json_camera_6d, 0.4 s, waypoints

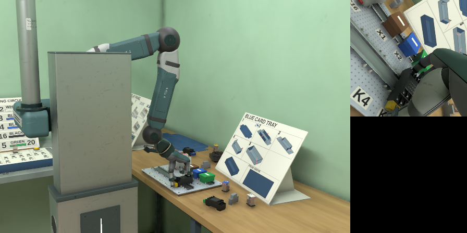R 30 260 1437, 13 99 3, 85 -13 50, 53, tips 15 0 124, 15 92 125, 6 45 63. Base. Camera 556, 2 -98 -19
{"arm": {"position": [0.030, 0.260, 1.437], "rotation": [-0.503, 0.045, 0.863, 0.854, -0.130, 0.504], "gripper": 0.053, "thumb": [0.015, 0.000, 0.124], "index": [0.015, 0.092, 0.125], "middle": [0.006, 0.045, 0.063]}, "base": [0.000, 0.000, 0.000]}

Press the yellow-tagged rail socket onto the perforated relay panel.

{"arm": {"position": [0.030, 0.242, 1.433], "rotation": [-0.504, 0.044, 0.863, 0.853, -0.131, 0.505], "gripper": 0.038, "thumb": [0.016, 0.027, 0.123], "index": [0.017, 0.067, 0.124], "middle": [0.006, 0.045, 0.063]}, "base": [0.000, 0.000, 0.000]}
